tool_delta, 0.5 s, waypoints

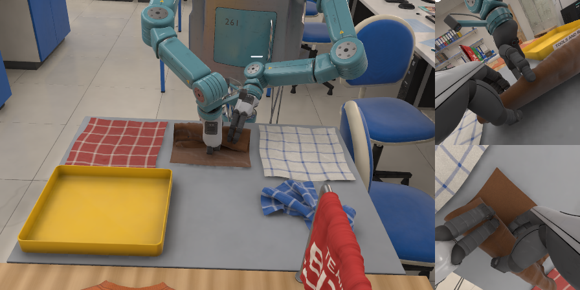R 24 642 999, 5 57 82, -3 82 -57, 46, tips 15 15 125, 21 75 125, 4 75 125. L 74 648 999, -28 88 -39, 6 42 91, 34, tips 15 -19 125, 21 -69 125, 4 -68 126. Base. Camera 685, 3 56 83, 100 -5 0

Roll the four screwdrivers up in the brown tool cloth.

R500500500500500500485t501515498i500491499m500495499 L500500500500500500482t500491500i500508500m500511499 B500500500
